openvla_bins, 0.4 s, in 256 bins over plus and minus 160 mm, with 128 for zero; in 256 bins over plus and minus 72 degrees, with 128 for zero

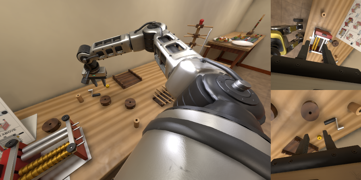R -216 -35 556, -3 55 83, -99 6 -8, 41. L -384 83 -5, 0 74 67, -67 -50 55, 37. Base. Head -52 42. Camera 1325, 0 -74 -67

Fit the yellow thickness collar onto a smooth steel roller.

127 106 207 135 125 126 106 128 128 128 128 128 128 85 128 128 128 128 128
